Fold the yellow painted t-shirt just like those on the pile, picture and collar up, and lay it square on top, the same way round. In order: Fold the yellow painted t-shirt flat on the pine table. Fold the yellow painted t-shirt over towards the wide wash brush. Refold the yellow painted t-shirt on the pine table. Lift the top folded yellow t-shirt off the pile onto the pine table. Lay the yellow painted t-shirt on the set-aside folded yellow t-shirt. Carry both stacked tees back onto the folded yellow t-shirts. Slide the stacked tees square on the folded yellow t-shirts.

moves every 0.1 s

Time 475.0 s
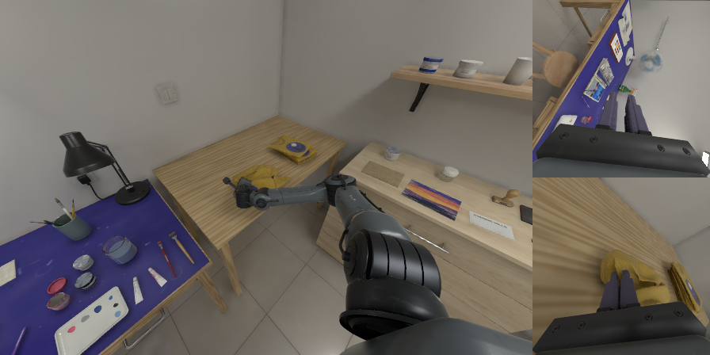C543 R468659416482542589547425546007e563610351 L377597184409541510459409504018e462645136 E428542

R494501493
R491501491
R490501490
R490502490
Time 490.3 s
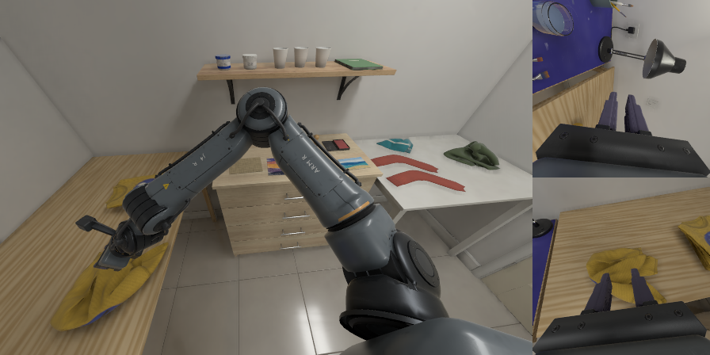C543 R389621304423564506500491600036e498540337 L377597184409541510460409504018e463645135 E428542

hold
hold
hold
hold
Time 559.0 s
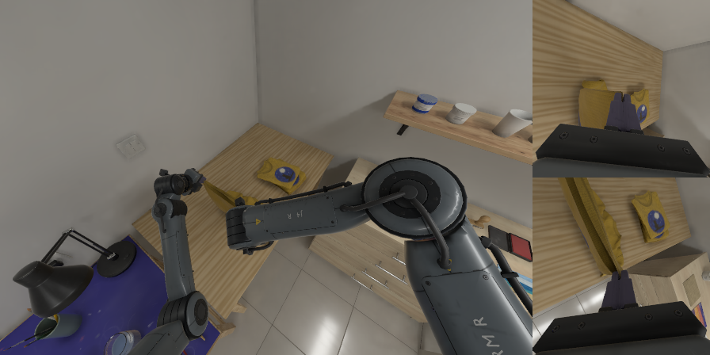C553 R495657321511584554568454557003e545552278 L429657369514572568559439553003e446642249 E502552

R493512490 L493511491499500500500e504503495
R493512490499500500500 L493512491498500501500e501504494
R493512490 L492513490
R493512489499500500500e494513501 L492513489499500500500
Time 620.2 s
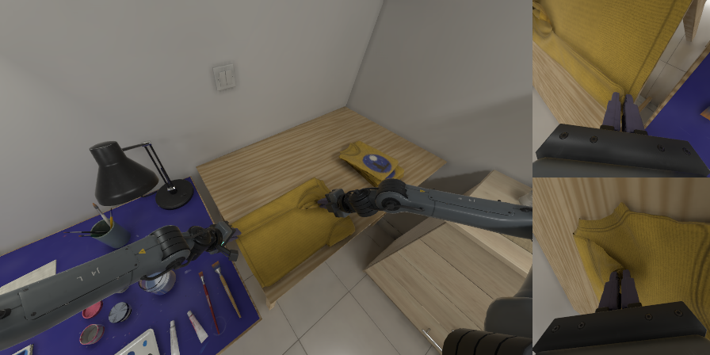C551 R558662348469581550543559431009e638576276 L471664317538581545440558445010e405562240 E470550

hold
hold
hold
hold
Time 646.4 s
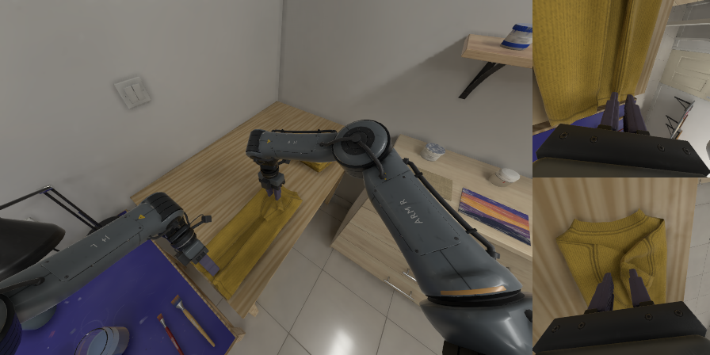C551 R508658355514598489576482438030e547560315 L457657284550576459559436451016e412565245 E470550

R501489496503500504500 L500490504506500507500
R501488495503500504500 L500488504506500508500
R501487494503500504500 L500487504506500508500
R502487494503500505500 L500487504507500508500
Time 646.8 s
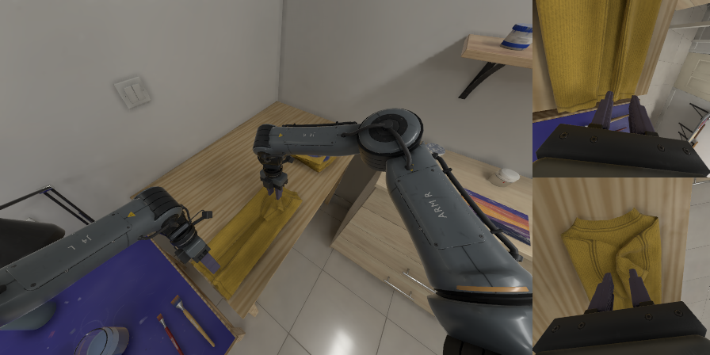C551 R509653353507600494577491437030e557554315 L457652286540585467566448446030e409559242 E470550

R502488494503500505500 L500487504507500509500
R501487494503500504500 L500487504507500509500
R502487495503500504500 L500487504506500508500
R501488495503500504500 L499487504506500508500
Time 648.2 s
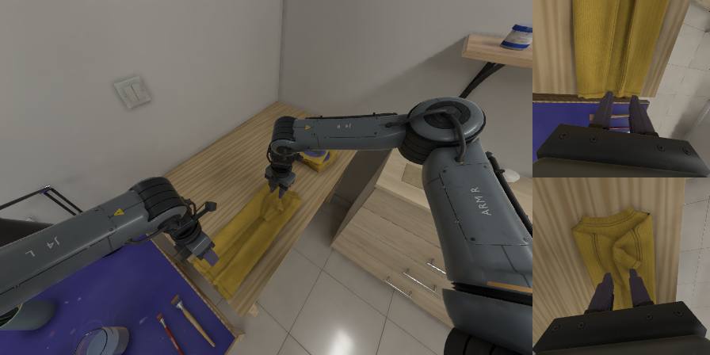C551 R510643348496600503578505437030e575549314 L457642289520597484575474439030e409547238 E470550

R502507494499500499500
R504509492
R504510491499500499500e501501500
R504511492
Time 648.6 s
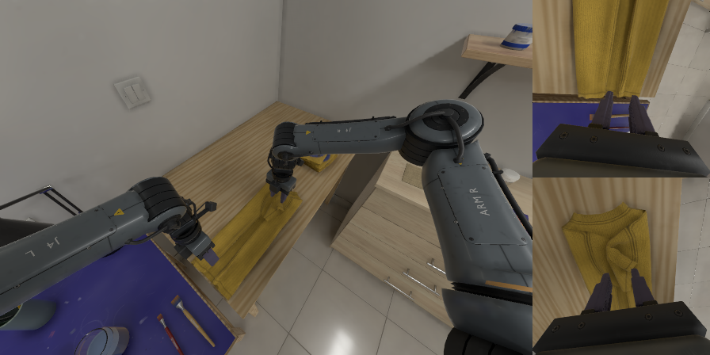C551 R511647345497600502578503437036e575550314 L457642289520597484575474439030e409547238 E470550

R503511492499500499500
R504512492499500498500
R503513493499500498500
R502513495
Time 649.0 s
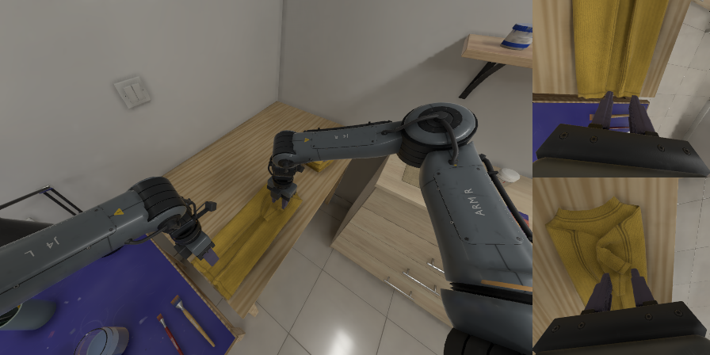C551 R513652342499600500578501437036e575552315 L457642289520597484575474439030e409547238 E470550

R502512496
R502511497
R501511499
R500510500e500511502
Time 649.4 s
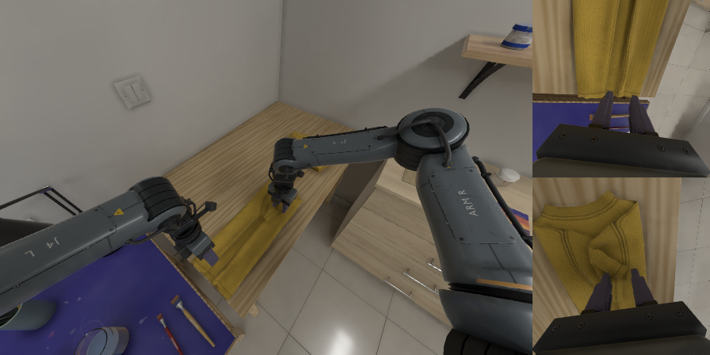C551 R513657340500600500578500437036e575554315 L457642289520597484575474439030e409547238 E470550

R500509500e501512502
R500508500e501508501
R500507501
R500504501
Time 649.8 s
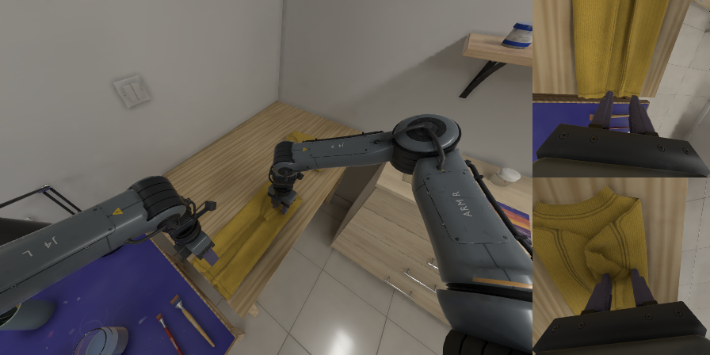C551 R513660340500600500578500437036e575558316 L457641289520597484575474439030e409547238 E470550

R500501500500500500494
R500500500
R499500500500500500494
R499500501
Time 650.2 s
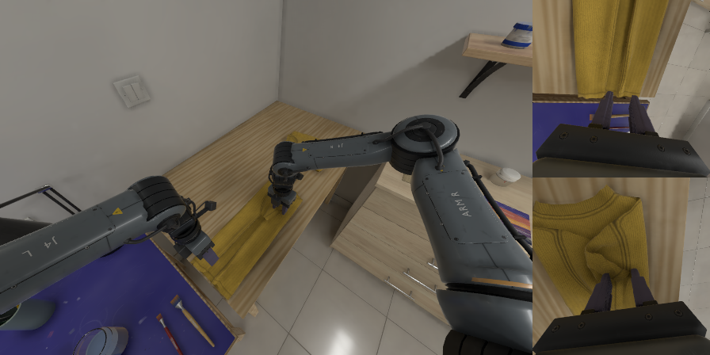C551 R513661341500600500578500437031e575558316 L457641289520597484575474439030e409547238 E470550

R499500501
R500500500500500500494
R500500500
R500500500500500500494
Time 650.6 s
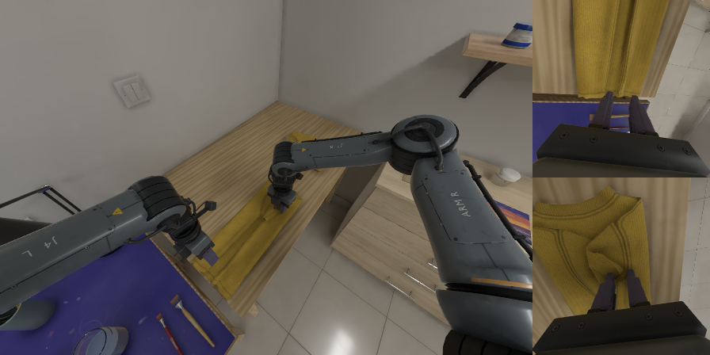C551 R513661341500600500578500437018e575558316 L457641289520597484575474439030e409547238 E470550

R499500500
R499500501500500500494
hold
R500500500
hold
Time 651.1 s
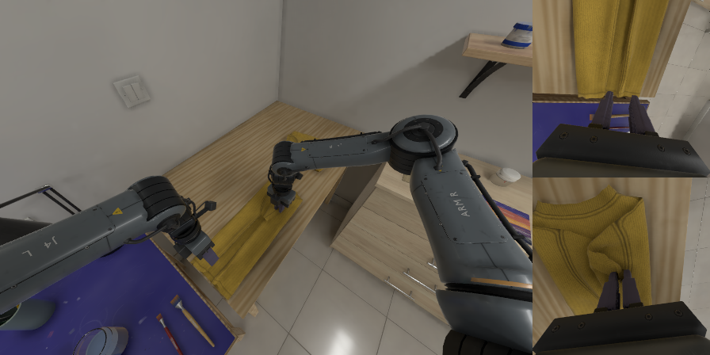C551 R513661341500600500578500437012e574558316 L457641289520597484575474439030e409547238 E470550

R500500500500500500496
hold
R499500500500500500497
hold
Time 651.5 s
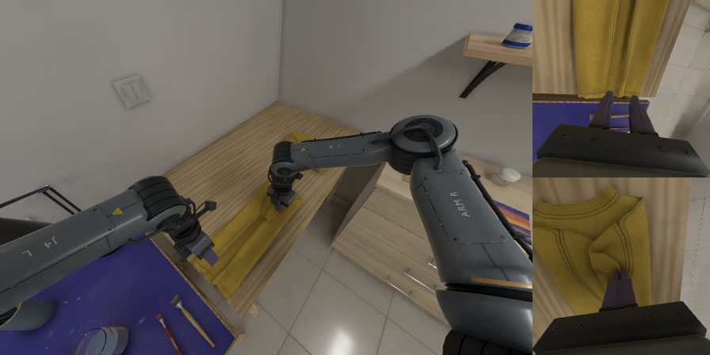C551 R513661341500600500578500437003e574558316 L457641289520597484575474439030e409547238 E470550

R500500500
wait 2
R500500500500500500504
R499497501
R498492502
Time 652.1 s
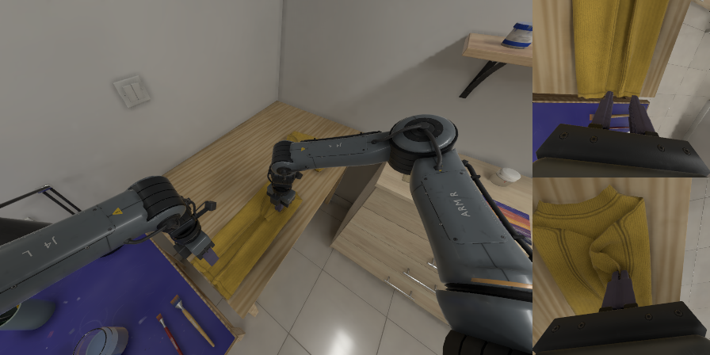C551 R512660341500600500578500437003e574558316 L457641289520597484575474439030e409547238 E470550

R497488503
R495486505
R493486508
R490489510
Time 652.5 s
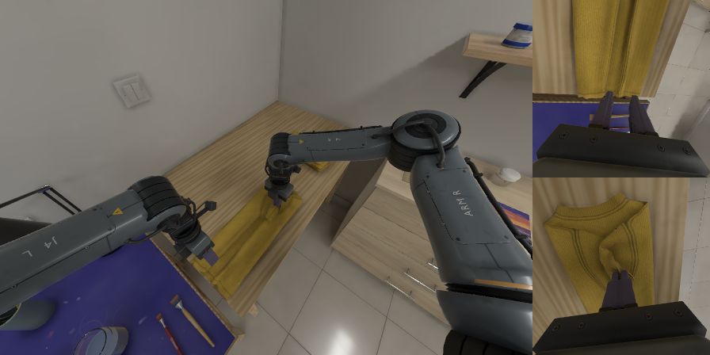C551 R511654344500600500578500437003e572555316 L457641289520597484575474439030e409547238 E470550

R491493508
hold
hold
R501500500
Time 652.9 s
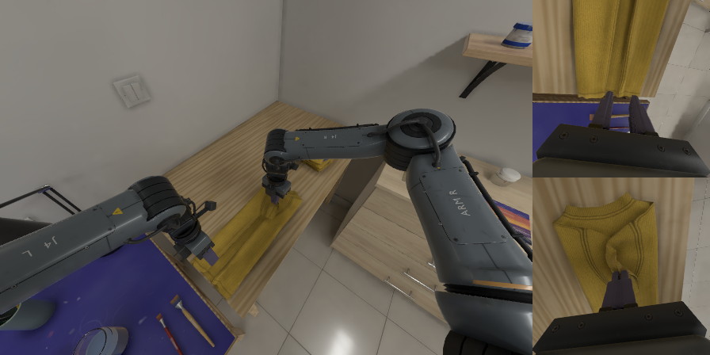C551 R508653346500600500578500437003e570555316 L457641289520597484575474439030e409547238 E470550

hold
hold
R498499502
R496499504499500499500
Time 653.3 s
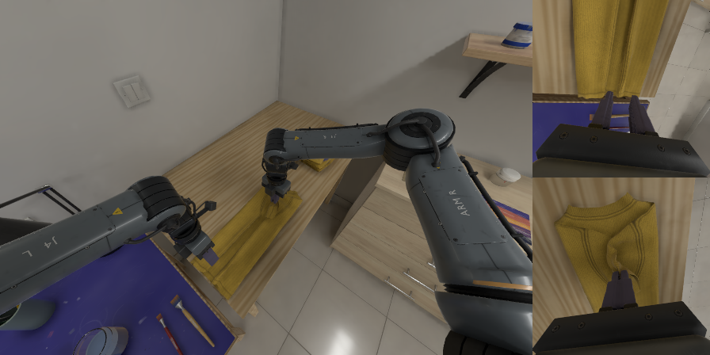C551 R508652346500600500578500437003e570555316 L457641289520597484575474439030e409547238 E470550

R495499505
R494499505499500499500
R494499506499500499500
R493500507499500499500
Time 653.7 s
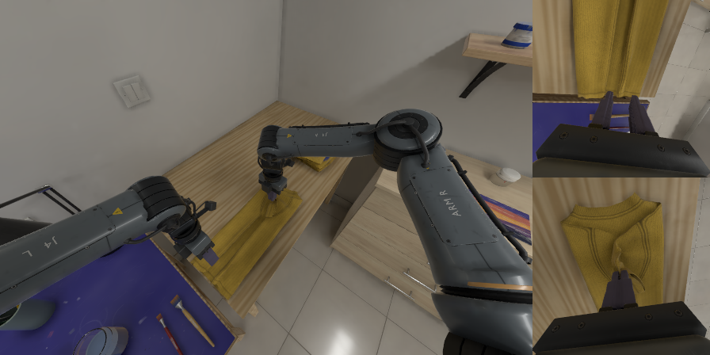C551 R505652349501600498578498437003e565555316 L457641289520597484575474439030e409547238 E470550

R493501507499500498500
R493502507
R493504507499500499500
R493505507499500499500
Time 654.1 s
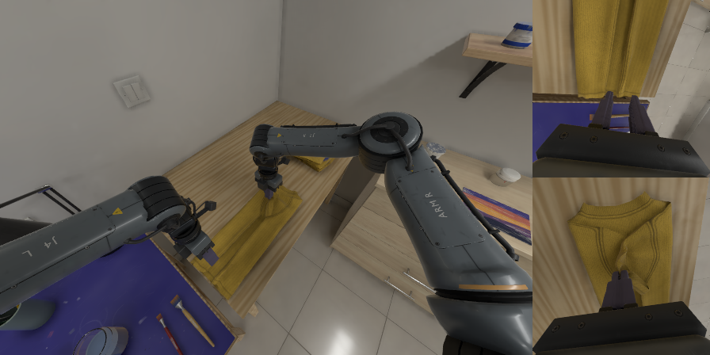C551 R502653352504600496578495437003e558556316 L457641289520597484575474439030e409547238 E470550

R493505507500500498500
R494505506
R494506506499500499500
R496506505
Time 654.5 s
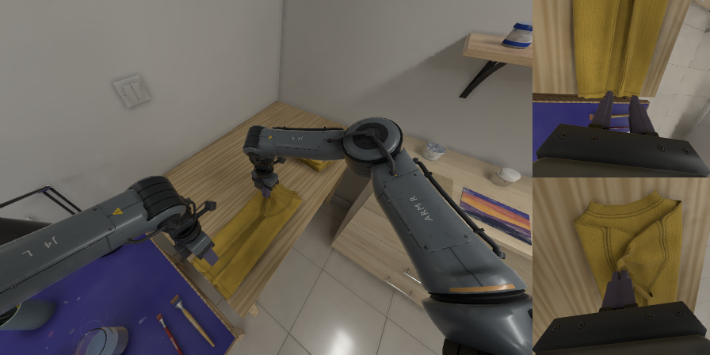C551 R500656355506600495578492437003e551559315 L457641289520597484575474439030e409547238 E470550

R496506504
R496505504
R497504503500500499500
R498504503
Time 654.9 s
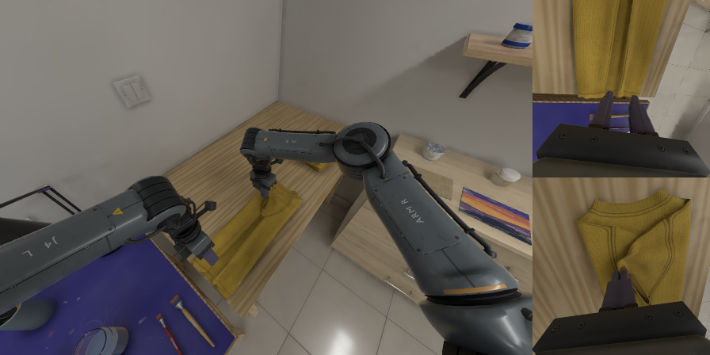C551 R498658356506600495577492437003e547561315 L457641289520597484575474439030e409547238 E470550

hold
hold
R500500500
hold
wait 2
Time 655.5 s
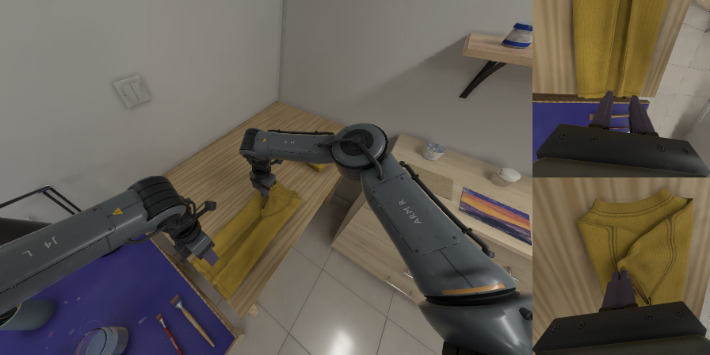C551 R498658357507600495577492437003e546562315 L457641289520597484575474439030e409547238 E470550

R499501501
R498502502499500500500
R498503502
R498504502
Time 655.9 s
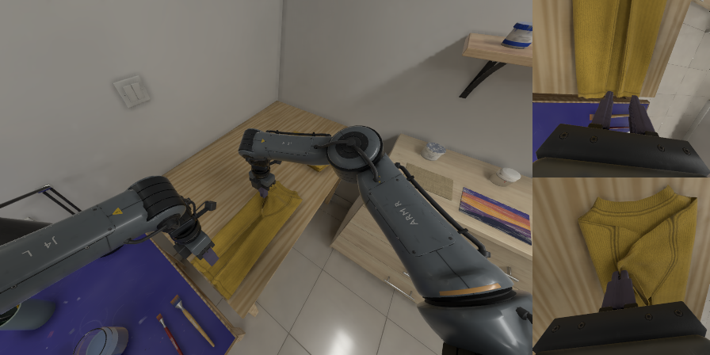C551 R497659357507600494577491437003e544563315 L457641289520597484575474439030e409547238 E470550

R498504502
R499503502500500500510
R499502501500500500506
hold
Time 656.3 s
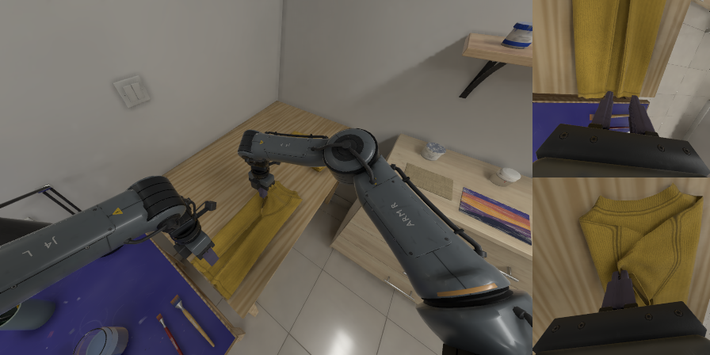C551 R497661358506600494577491437003e543564314 L457641289520597484575474439030e409547238 E470550

hold
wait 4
R500500500500500500505
hold
hold
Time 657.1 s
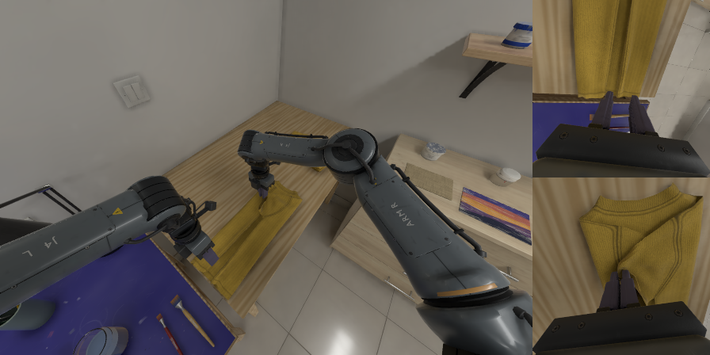C551 R497660358506600494577491437007e543564314 L457641289520597484575474439030e409547238 E470550

hold
hold
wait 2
R498500501501500501500
R497500502502500502500
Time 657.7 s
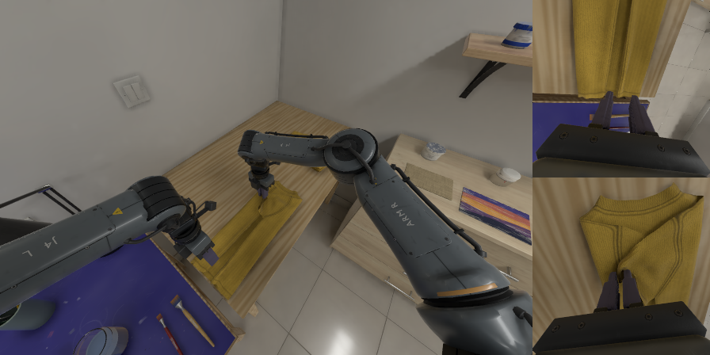C551 R496661358506600495577492437012e543564314 L457641289520597484575474439030e409547238 E470550

R496499503502500502500
R495499504502500503500
R494500504502500503500
R494500504502500503500
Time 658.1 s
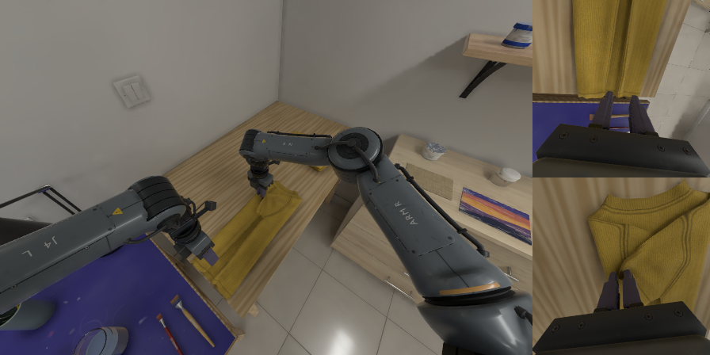C551 R494660360502600498578497437012e545564315 L457641289520597484575474439030e409547238 E470550

R494500504503500503500
R494500504503500503500
R494500504502500503500
R495500504502500503500
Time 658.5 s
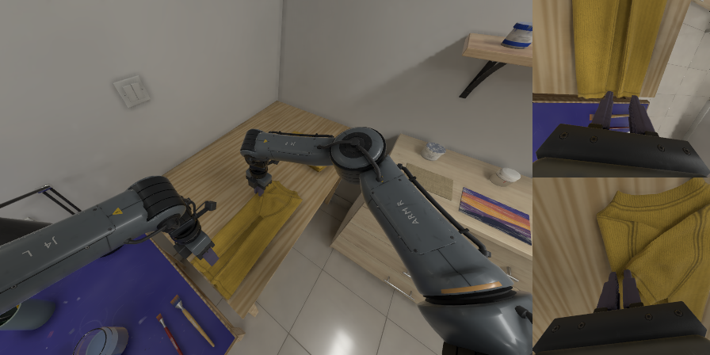C551 R492660362498600502578503437012e546564315 L457641289520597484575474439030e409547238 E470550

R495499503502500503500
R496499502502500502524
R498497498501502502500
R500493494500504501500
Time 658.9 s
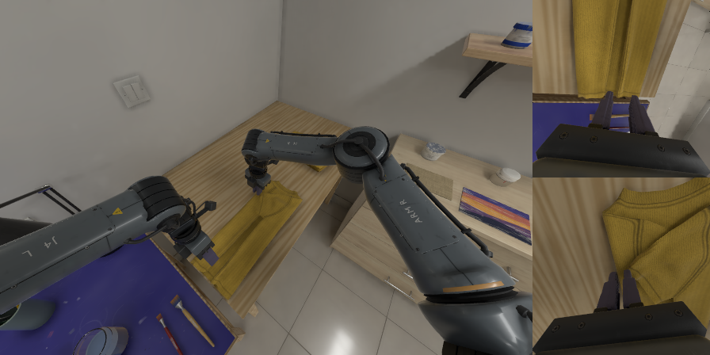C551 R490660362494600504577507436012e549564316 L457641289520597484575474439030e409547238 E470550

R501491491500505500500e509491501
R501491489500505501500e510490501
R501490488500505501500
R501489488500506501500
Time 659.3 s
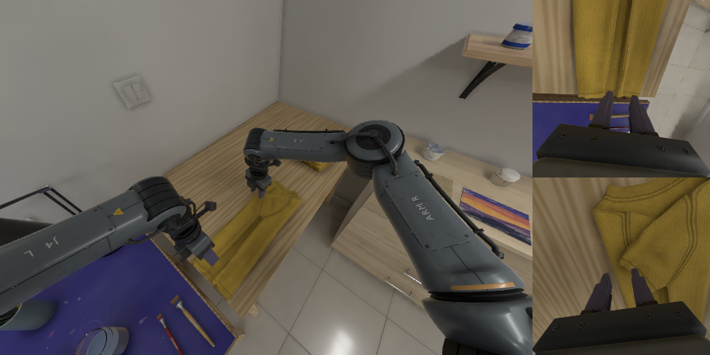C551 R490656357493600505571508430036e553560316 L457641289520597484575474439030e409547238 E470550

R501489488500507501500
R501488487499506501500
R501488486499506501500
R501489486500507500500
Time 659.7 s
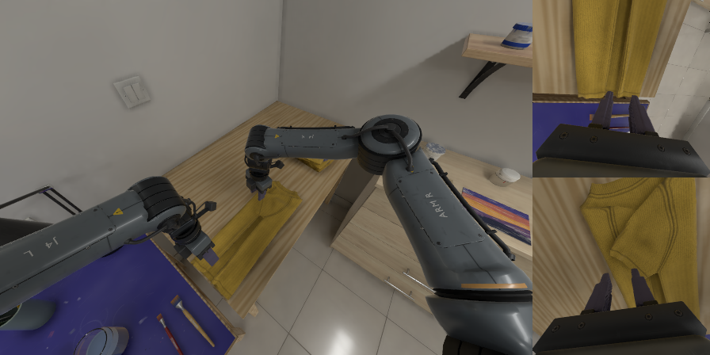C551 R491651352492600505564509424036e558557316 L457641289520597484575474439030e409547238 E470550

R501489487500507500500
R500489488500506501500
R501489488499506501500
R501490489499505501500
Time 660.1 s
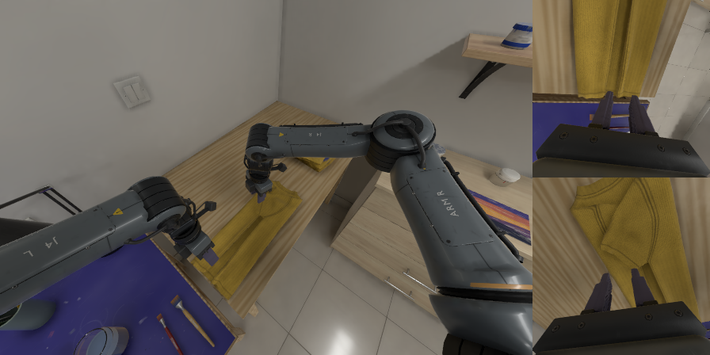C551 R491646347492599506557510418036e562555316 L457641289520597484575474439030e409547238 E470550

R501491490500504500500
R501493492500504500500
R500496496
R500499499
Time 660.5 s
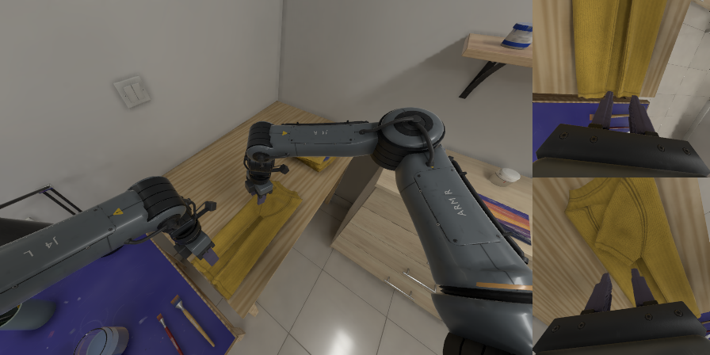C551 R491643343492599507551510415036e564554316 L457641289520597484575474439030e409547238 E470550

hold
hold
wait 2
L499500499 B500500498
L496500497500499500500 B500500495
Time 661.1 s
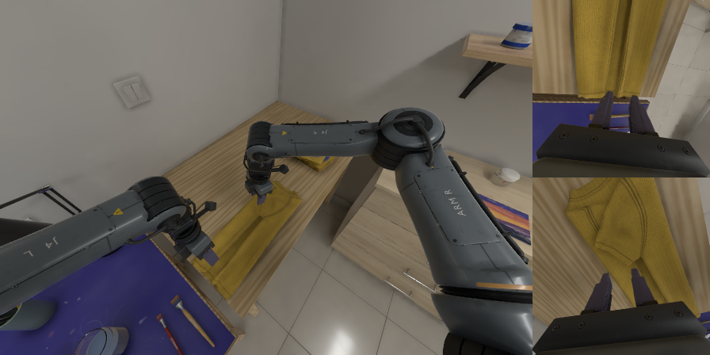C551 R491643343492599506551510415036e564554316 L456641289520597484575474439030e409547238 E470550

L494500496500498500500 B500500491
L493500495500497500500 B500500488
L491500494500497500500 B500500486
L489500492500497500500 B500500483
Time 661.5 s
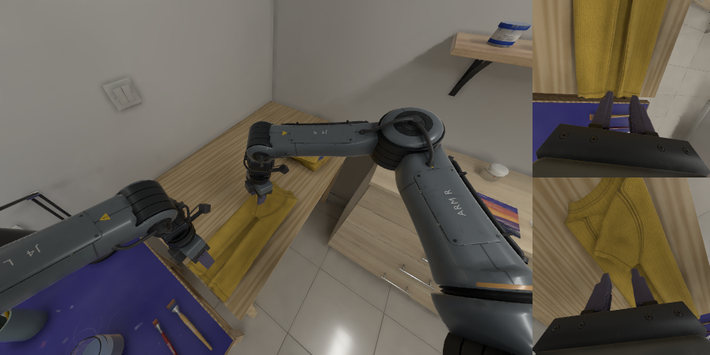C551 R491643343492599506551510415036e564554316 L453641287521597484577474442030e405547235 E470550

L488500491500496500500 B500500481
L488500491500496500500 B500500479
L488500490500496500500 B500500479
L487500489500496500500e489497487 B500500479
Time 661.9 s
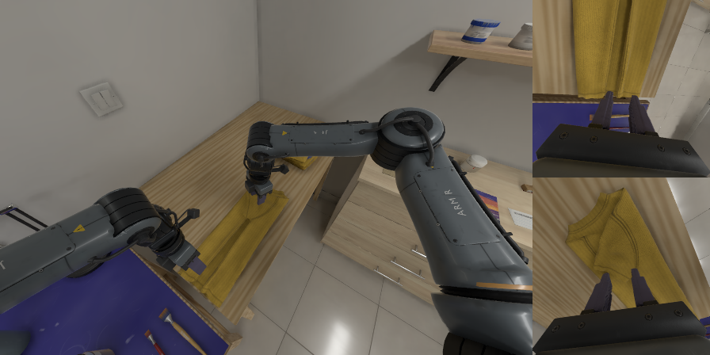C551 R491643343492599506551510415036e564554316 L448641283521597486581474447030e399547230 E470550

L487500489500496500500 B500500479
L489500490500496500500 B500500480
L490500491500497500500 B500500482
L491500492500497500500 B500500484
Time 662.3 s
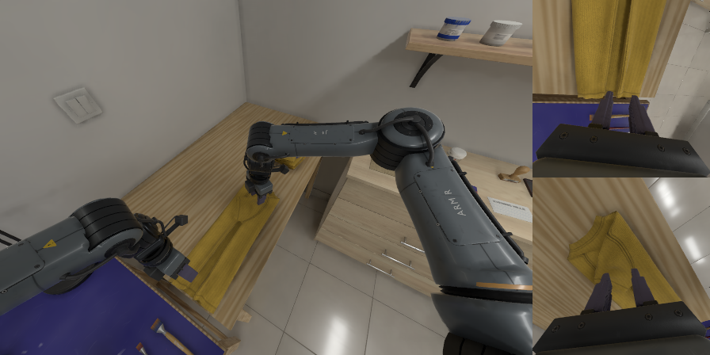C551 R491643343492599506551510415036e564554316 L442641278522597487583474451030e395547225 E470550

L492500494500497500500 B500500487
L494500495 B500500490
L497500496500499500500 B500500493
B500500496
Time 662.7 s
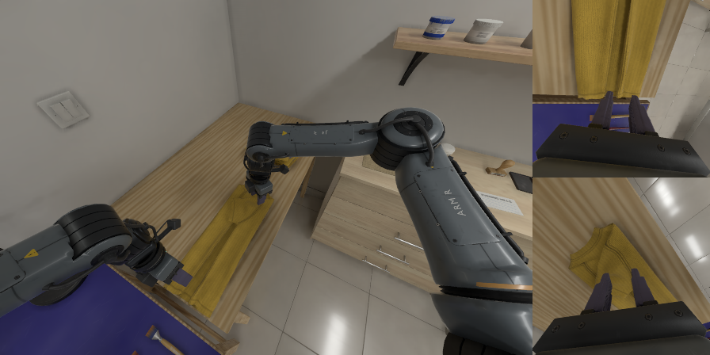C551 R491643343492599506551510415036e564554316 L440641276523597488585474454030e392547222 E470550

L499500500
hold
hold
hold
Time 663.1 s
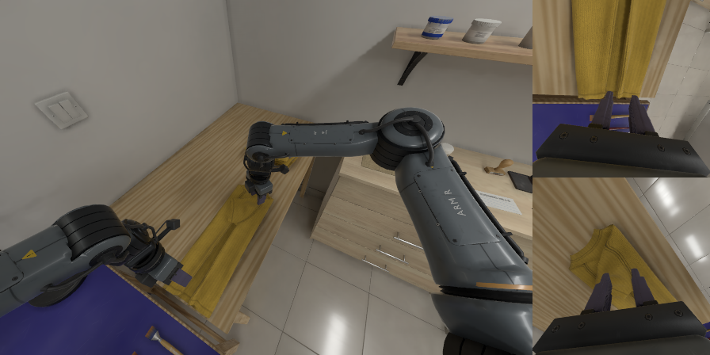C551 R491643343492599506551510415036e564554316 L440641276523597488585474454030e392547221 E470550

R499500499 L500500500500499500506
R496499492500503500500 L498501500500496501500
R492499484499505501500 L497501500499493501500
R489498480499506501500 L496501500499490501500
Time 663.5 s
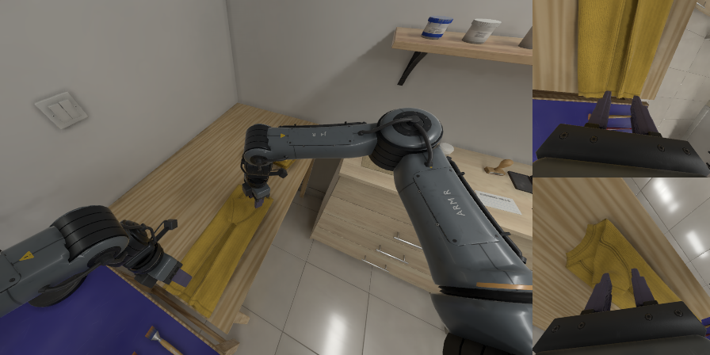C551 R489642338491599506547509412036e563554316 L439642276523597489589475461036e391548221 E470550

R489498478499507501500 L496502500499489502500
R488498477499508501500e492490497 L495502500499488502500
R487498475499508501500e488487496 L495502500499487502500
R486497474499509501500 L495502499499487503500
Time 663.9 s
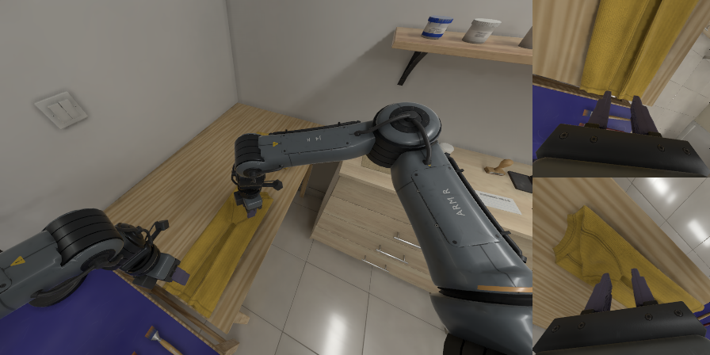C551 R483641328491599506535509407036e560551315 L436643276521597492595478479036e390549219 E470550

R486498473499509501500 L495503499499487503500
R486499472499509501500 L495503500499486502500
R485499471499510502500 L494503500499485502500
R485499471499510502500 L494503500499485503500
